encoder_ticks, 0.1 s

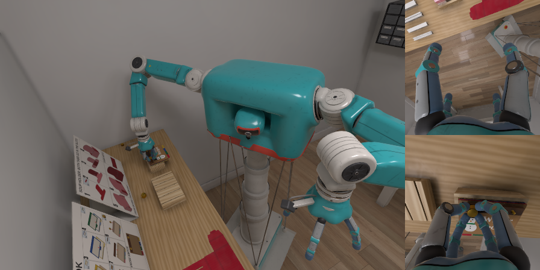R joints 35 100 -77 122 75 -48 -164, 260 -483 76, 0 0 -100, -93 -37 0, 18, tips 0 -16 123, 16 0 124, 0 15 123, -15 0 124. L joints 65 73 -39 110 -82 109 -37, 409 335 355, 0 0 -100, 0 -100 0, 126, tips 0 73 123, 73 0 123, 0 -73 123, -73 0 123. Torso joints 546. Base. Camera 766 334 851, -61 -53 -59, -59 80 -11
2447,3186,1173,3438,2903,1506,181,18,0,-16,123,16,0,124,0,15,123,-15,0,124,2786,2876,1607,3304,1119,3292,1624,126,0,73,123,73,0,123,0,-73,123,-73,0,123,546,0,0,2048

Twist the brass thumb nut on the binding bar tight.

2466,3186,1154,3437,2904,1507,171,2,0,-17,123,15,0,124,0,10,123,-9,0,124,2786,2876,1607,3304,1119,3292,1625,126,0,73,123,73,0,123,0,-73,123,-73,0,123,546,0,0,2048
